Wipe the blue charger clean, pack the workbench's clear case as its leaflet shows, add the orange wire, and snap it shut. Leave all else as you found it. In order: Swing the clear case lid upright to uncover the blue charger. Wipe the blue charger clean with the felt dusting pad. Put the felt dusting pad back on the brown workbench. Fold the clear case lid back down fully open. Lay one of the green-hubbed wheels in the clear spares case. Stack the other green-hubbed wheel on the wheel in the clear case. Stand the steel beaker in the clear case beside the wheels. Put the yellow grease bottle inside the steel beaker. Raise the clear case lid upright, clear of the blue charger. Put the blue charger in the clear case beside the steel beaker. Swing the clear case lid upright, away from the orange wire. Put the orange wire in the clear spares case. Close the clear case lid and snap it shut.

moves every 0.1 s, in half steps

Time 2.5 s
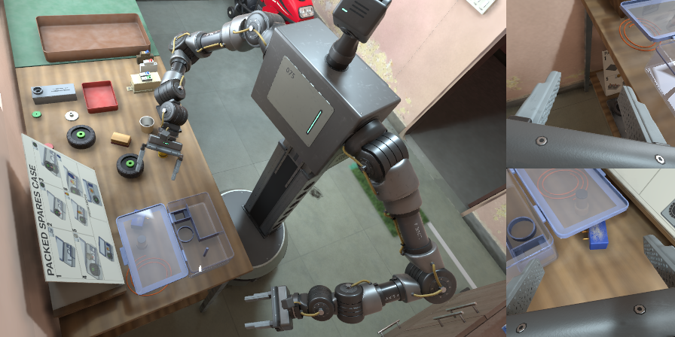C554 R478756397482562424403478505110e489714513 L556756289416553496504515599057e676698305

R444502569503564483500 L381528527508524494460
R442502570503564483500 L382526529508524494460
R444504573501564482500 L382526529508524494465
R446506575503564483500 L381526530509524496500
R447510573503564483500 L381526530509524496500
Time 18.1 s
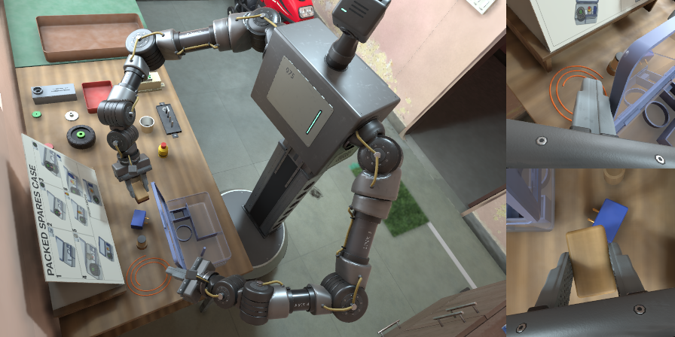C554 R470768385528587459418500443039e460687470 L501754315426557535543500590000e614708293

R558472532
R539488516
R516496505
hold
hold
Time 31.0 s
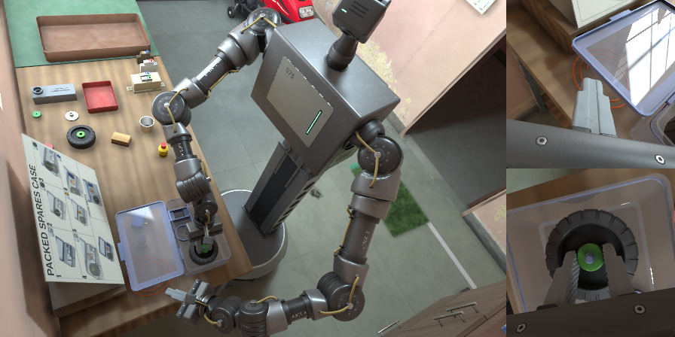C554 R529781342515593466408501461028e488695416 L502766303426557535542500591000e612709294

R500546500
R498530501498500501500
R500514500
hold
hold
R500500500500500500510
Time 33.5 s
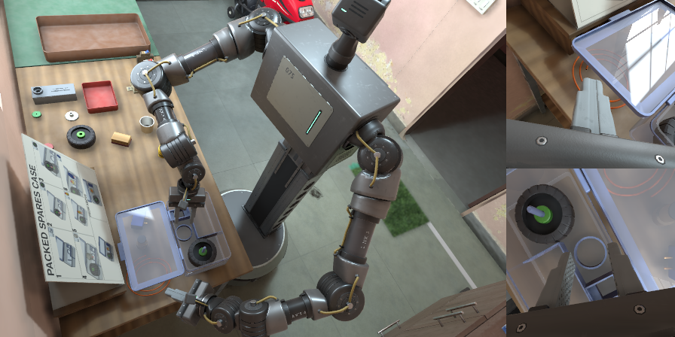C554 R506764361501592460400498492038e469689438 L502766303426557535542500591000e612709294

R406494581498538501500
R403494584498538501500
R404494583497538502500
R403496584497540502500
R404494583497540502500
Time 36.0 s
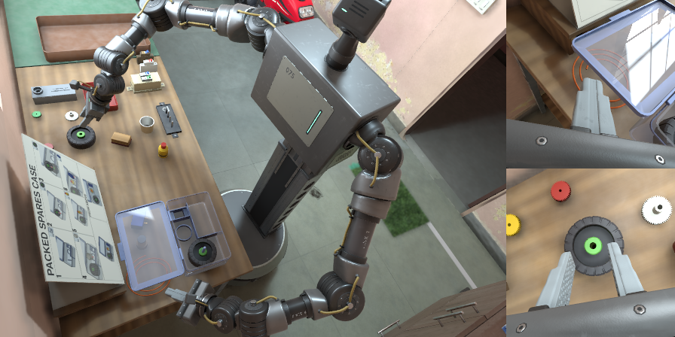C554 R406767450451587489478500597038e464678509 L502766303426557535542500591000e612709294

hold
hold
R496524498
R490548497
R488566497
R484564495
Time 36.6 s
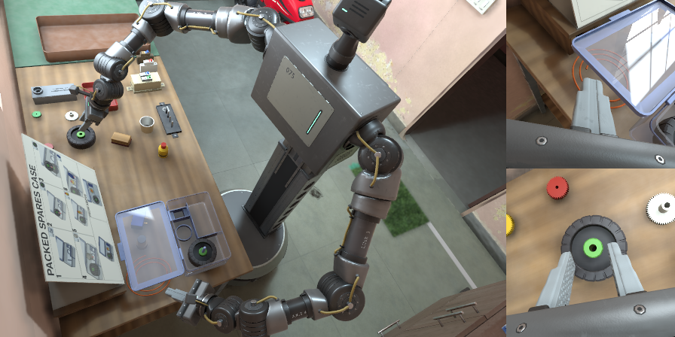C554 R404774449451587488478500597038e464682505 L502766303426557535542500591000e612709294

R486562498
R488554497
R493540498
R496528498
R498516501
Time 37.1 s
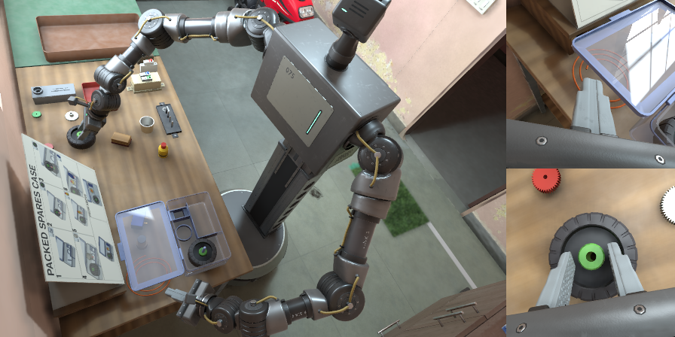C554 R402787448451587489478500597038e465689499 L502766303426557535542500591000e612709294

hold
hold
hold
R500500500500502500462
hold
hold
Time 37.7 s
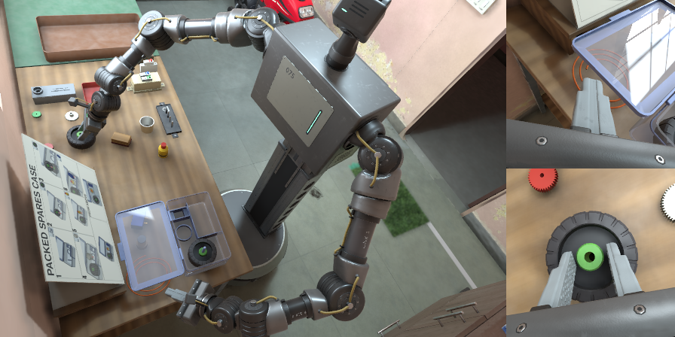C554 R402787448451587489479500598029e465690499 L502766303426557535542500591000e612709294

hold
hold
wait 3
R502472499
R502442499
R500412500
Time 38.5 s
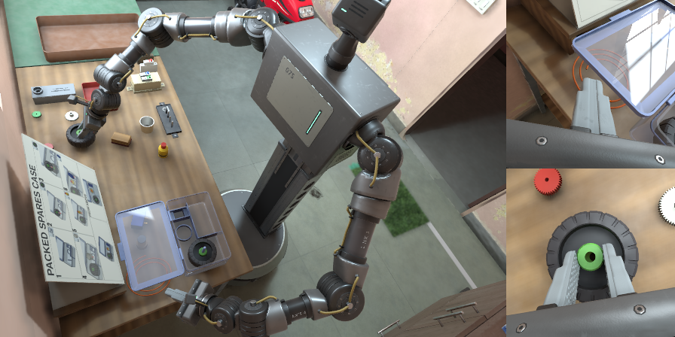C554 R402782448451586489478500598027e465687501 L502766303426557535542500591000e612709294

R504402499500498500500
R516398488500496500500
R532404472500490500500
R558430450502478499500e493464515
R579454432502464499500e495476506
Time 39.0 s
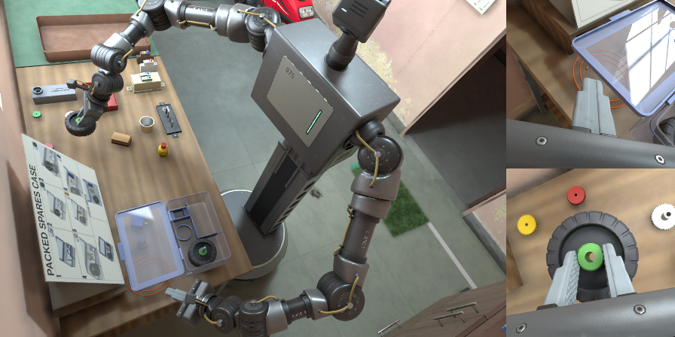C554 R408760443452586485472500596027e463676508 L502766303426557535542500591000e612709294

R595476423502458499500e496490498
R596488422500460500500e497502490
R598494421499460498500e496508481
R596494422499460498500e494508475
R600494420499460498500
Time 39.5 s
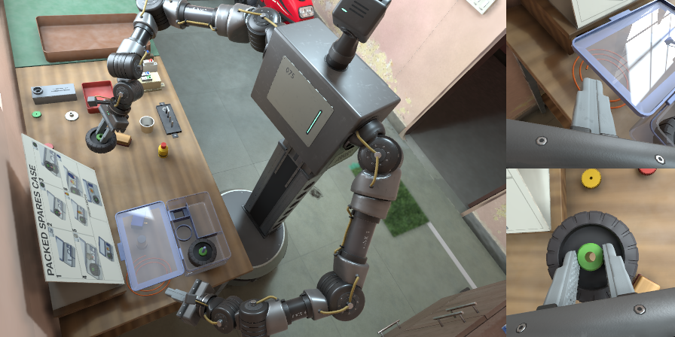C554 R431757425460587471441500581027e462676505 L502766303426557535542500591000e612709294

R599492418500460500500
R598494421500462500500
R596494422500460500500
R598498423500460500500
R598500423500460500500
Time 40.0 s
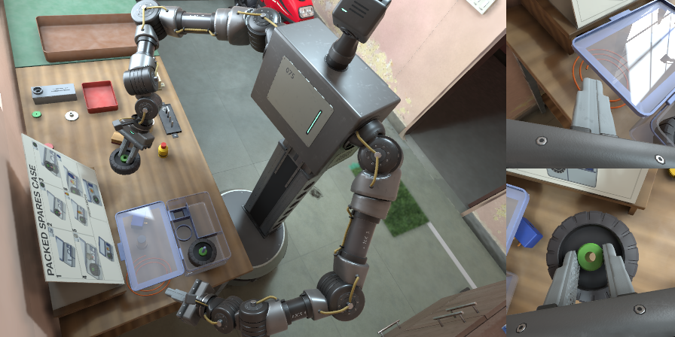C554 R455755405471587459418500557027e460680494 L502766303426557535542500591000e612709294

R599504422499462498500e494516430
R599506422499462498500
R598506423500462500500
R599508425500460500500
R600510424500460500500
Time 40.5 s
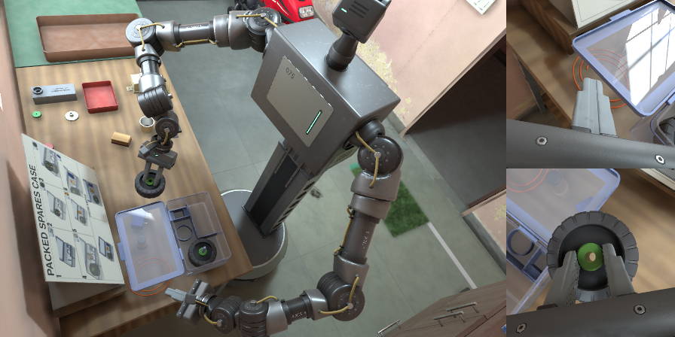C554 R479757386486587452404500527027e459685475 L502766303426557535542500591000e612709294

R599510425499460498500
R599510425500462500500
R597508426500462500500
R598508428500462500500
R594508431500464500500
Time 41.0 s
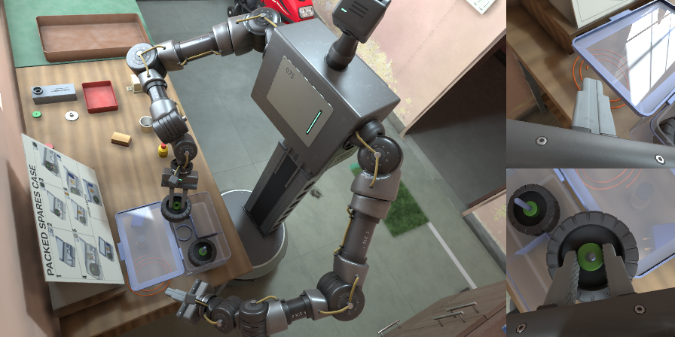C554 R503759368503587450400500494027e464690453 L502766303426557534542500591000e612709294

R577508443500470500500
R555506460499478498500
R529502482499488498500
R511500495
hold
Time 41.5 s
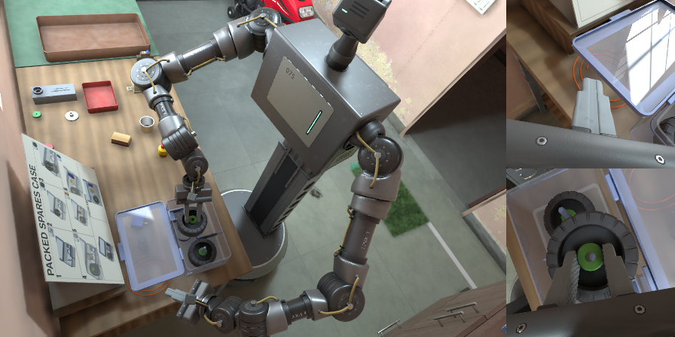C554 R515761359511587451402500478027e469692442 L502766303426557535542500591000e612709294

hold
hold
R516500478
R532500456
R550502436e536500427
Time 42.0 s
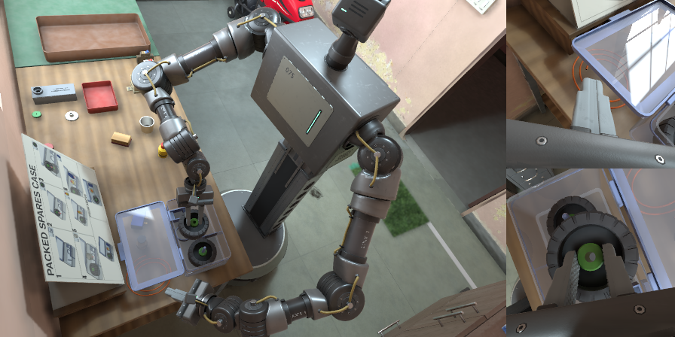C554 R518761355511586451402501478027e471693438 L502766303426557534542500591000e612709294

R554502431
R549502439
R537502453
R521510475
R512518486
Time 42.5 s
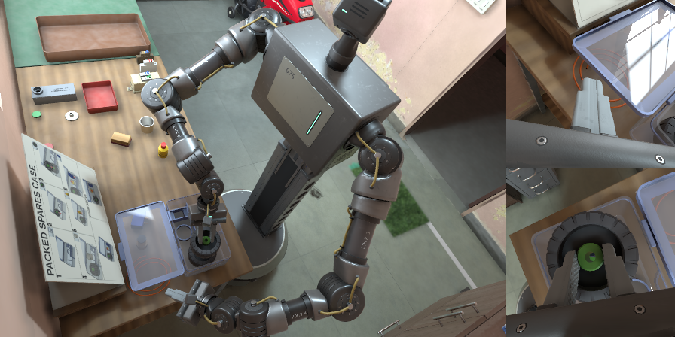C554 R528762342511587451402500478027e480693424 L502766303426557535542500591000e612709294

R504524495
R503524498
R500524500
R501526502
R500538503
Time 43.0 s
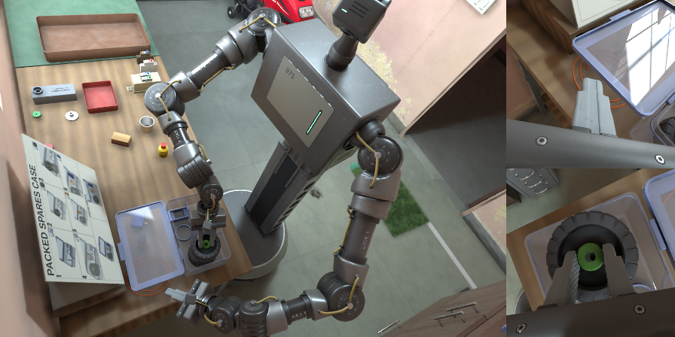C554 R528768341511587451402500478027e482697424 L502766303426557535542500591000e612709294

R498548501
R500544500
R500530500
R501516502
hold
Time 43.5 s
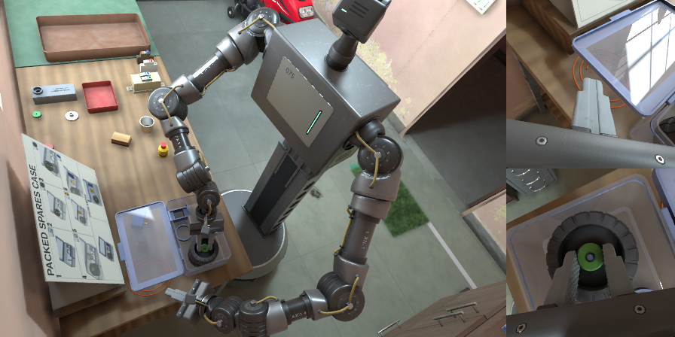C554 R528777341511586451402500478027e484701425 L502766303426557535542500591000e612709294

hold
R498500501500500500511
hold
hold
hold
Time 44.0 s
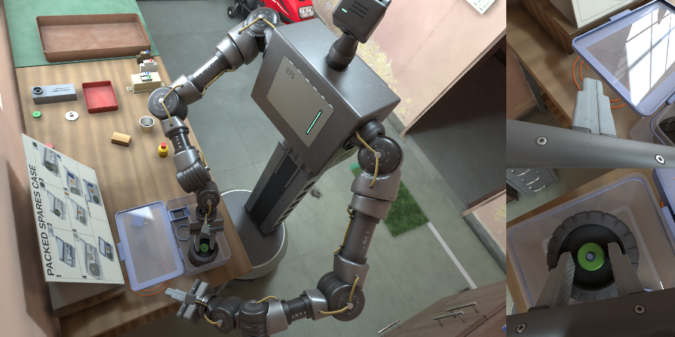C554 R528777342511586451402500478038e484701426 L502766303426557535542500591000e612709294

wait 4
R500498500
R500486500
R500470503
R492448516500502500500
R483438535501506502500
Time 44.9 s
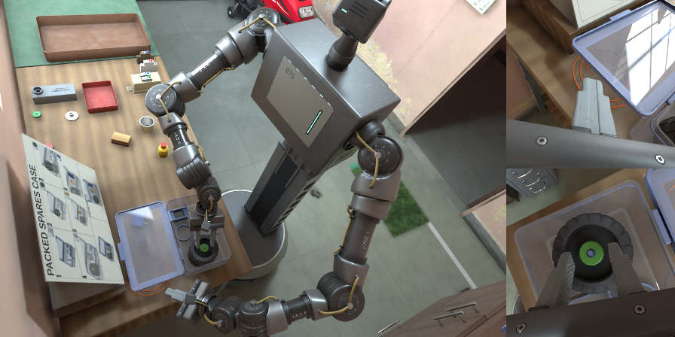C554 R527770343511586451402500479038e482699426 L502766303426557535542500591000e612709294

R468450565503512500500
R455472590503518500500
R446490606502520499500
R448494608502520499500
R448496608503520498500
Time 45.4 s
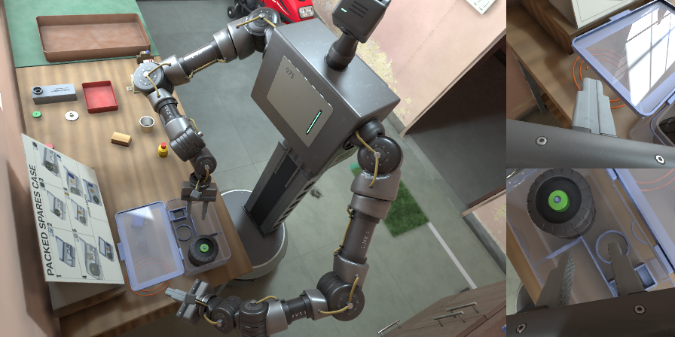C554 R516764366504587451400500494038e471696443 L502766303426557535542500591000e612709294

R448494608504520499500
R446494606504520499500
R448494608503520500500
R448494608503520500500
R448494608503520500500
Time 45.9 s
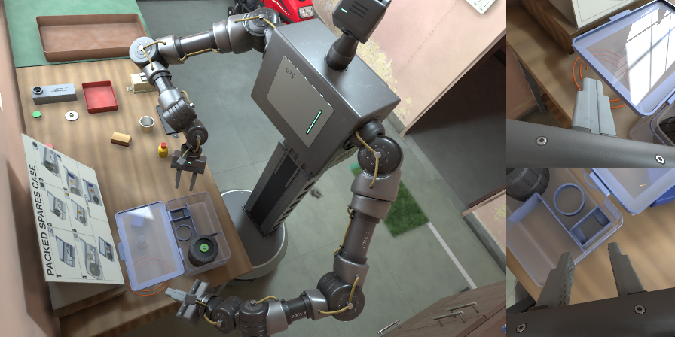C554 R503762392495588453401501511038e463693468 L502766303426557535542500591000e612709294

R446496606503520498500
R449498607503520498500e498472623
R449500607503520500500e505470625
R448504608503520500500
R446506606503520500500
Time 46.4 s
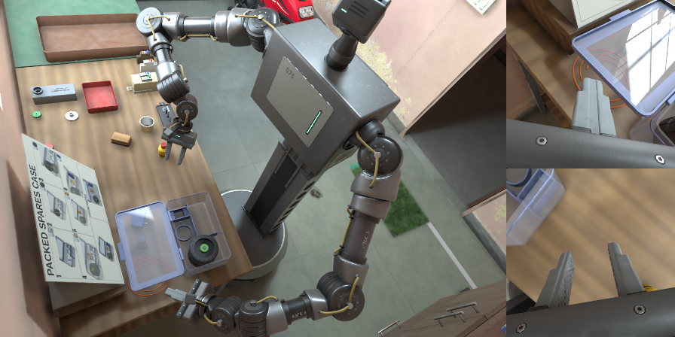C554 R491762418488589457404501528038e464687498 L502766303426557535542500591000e612709294

R445508607502520499500
R449508607502520499500
R449508607502520499500
R448508608503520500500
R446510609503520500500
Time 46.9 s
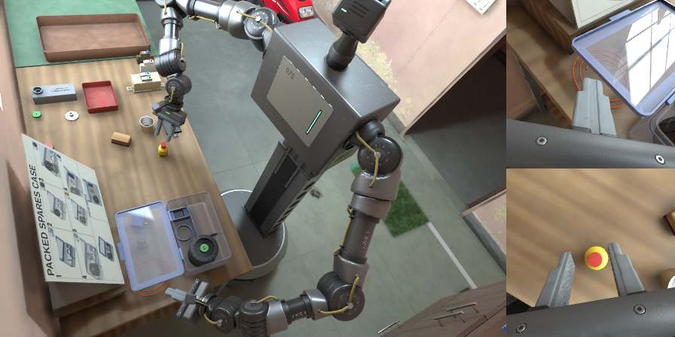C554 R478764444482590461410501544038e474677527 L502766303426557535542500591000e612709294

R448510608503520500500
R448510608503520500500
R450508604503520500500
R450508601502520499500
R461506583502516499500
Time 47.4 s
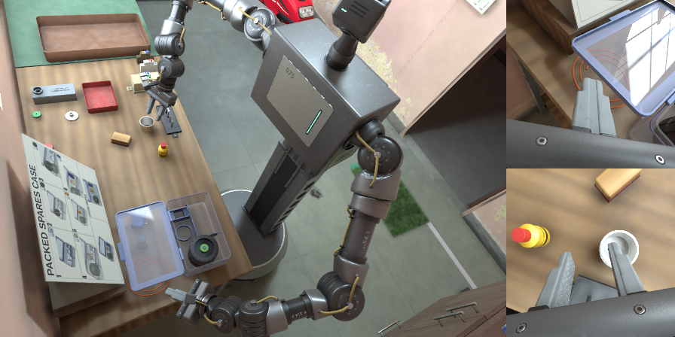C554 R465767470476591466419500558038e484664543 L502766303426557535542500591000e612709294

R474504559502510499500
R487502529
hold
hold
hold
hold
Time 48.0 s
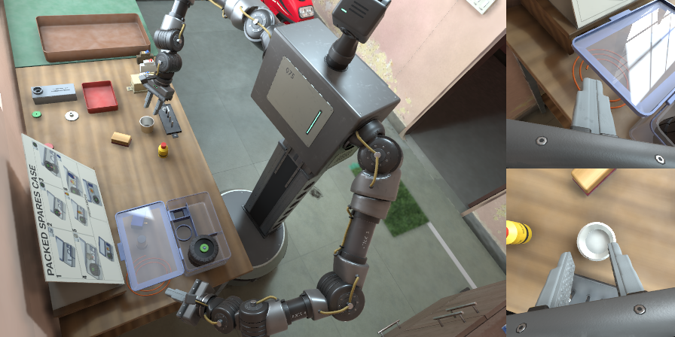C554 R463767476476591468420500560038e487661546 L502766303426557535542500591000e612709294

R495522496500502500530
R488544494
R484560492
R483560490e480538473
R487554489
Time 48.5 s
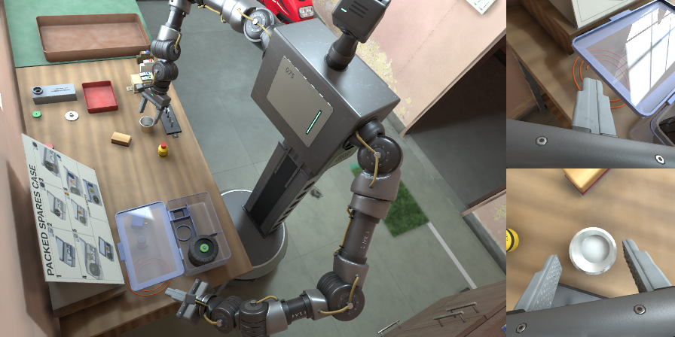C554 R460779474476591468421501561068e484668541 L502766303426557534542500591000e612709294

R490548490
R496538495
R499528498
R500516500
hold
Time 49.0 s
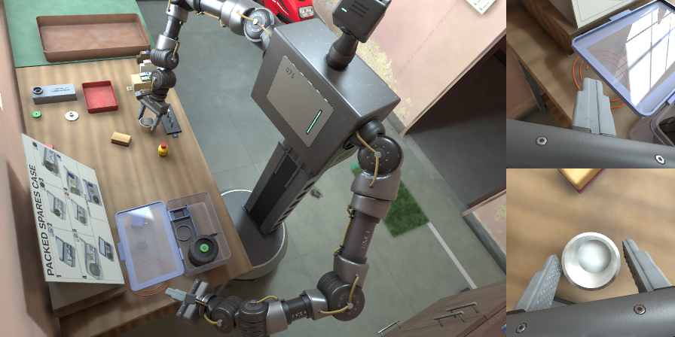C554 R459786473475591468421500561068e481674537 L502766303426557535542500591000e612709294

hold
hold
R501498502500500500460
R500498500500500500460
R500500500500500500460
R500500500500500500460
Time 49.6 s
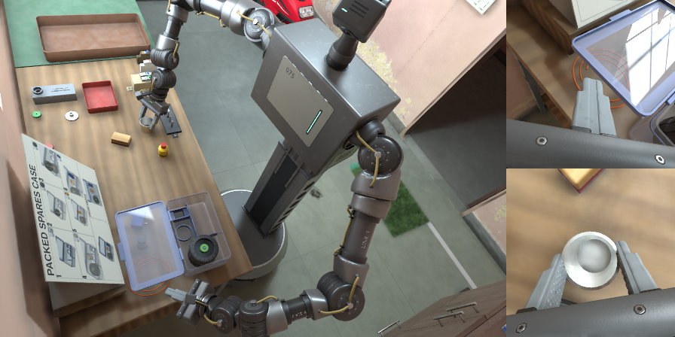C554 R459786473475591468421500561053e481674537 L502766303426557535542500591000e612709294

R500500500500500500490
R500500500500500500490
R500500500500500500490
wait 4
R500474500
R500446500
R500416500
R502404496
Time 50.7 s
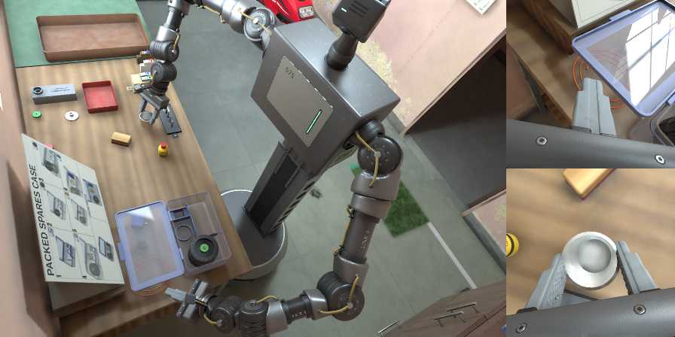C554 R459775473475591468421500561053e483669540 L502766303426557535542500591000e612709294

R508400484
R515408467
R529428442
R540448419
R548470400
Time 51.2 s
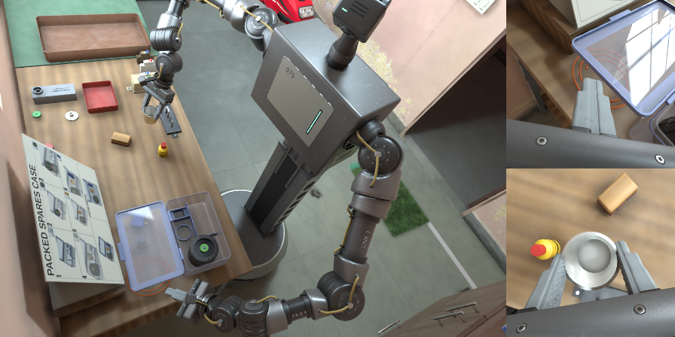C554 R465756460475591468421500561053e482663541 L502766303426557534542500591000e612709294

R549484395e437552417
R552492395
R552492395
R553494397
R550494396
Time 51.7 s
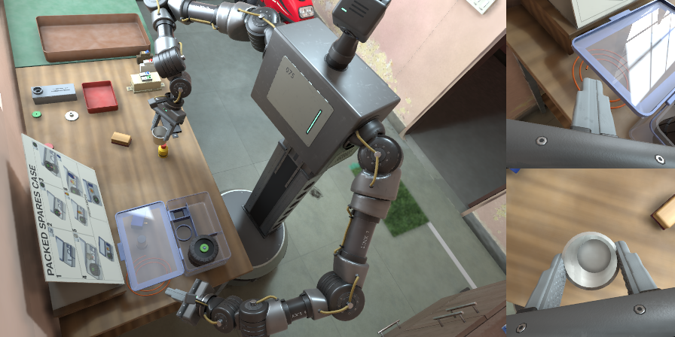C554 R478754435475591467421500561053e466676515 L502766303426557534542500591000e612709294

R550496396e438514307
R552498395e447484286
R550504396e464458278
R552506395e488446281
R553510399e514442292
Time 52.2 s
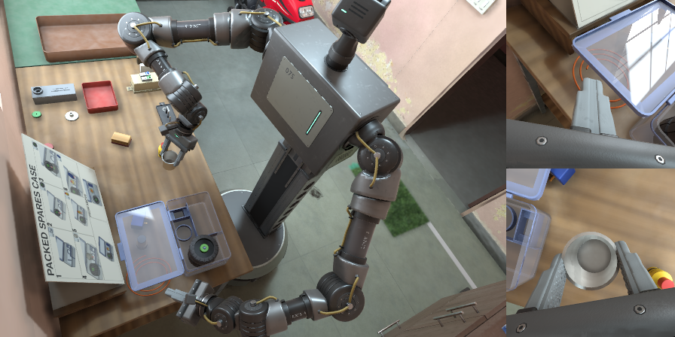C554 R490755409475591468421500561053e456672466 L502766303426557535542500591000e612709294

R553510399500500500500e533452312
R553512399e547478344
R552510398e552498375
R552510398
R551510403
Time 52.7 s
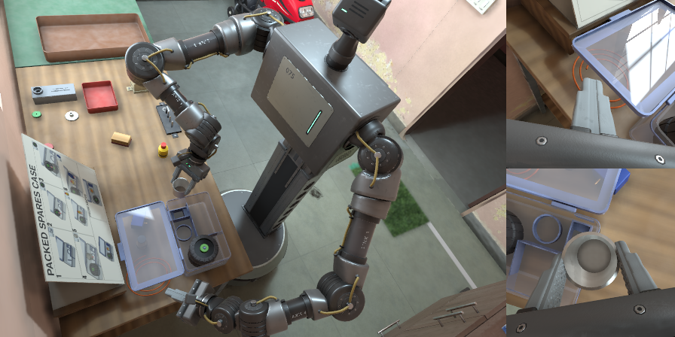C554 R502758384475591468421500561053e466667428 L502766303426557535542500591000e612709294

R542508422e549494422
R530506443e539480439
R516502468
hold
hold
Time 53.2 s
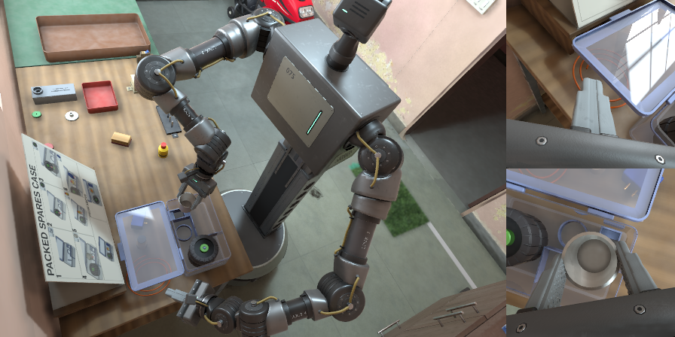C554 R508759374475591468421500561053e475665416 L502766303426557535542500591000e612709294

hold
hold
R504504472
R507510442
R512522425
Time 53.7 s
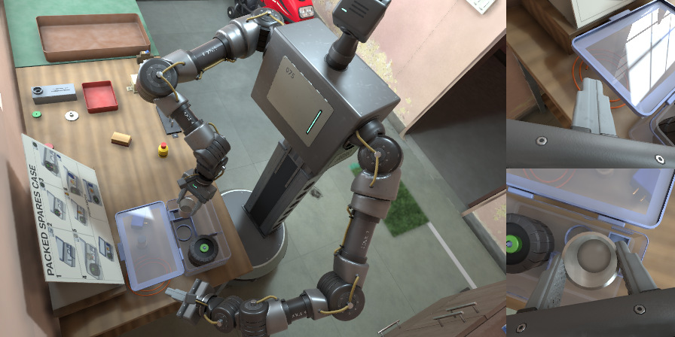C554 R508760368475591468421500561053e476666414 L502766303426557534542500591000e612709294

R510536429
R506562454
R501580482e520554497
R500582500
R500568503
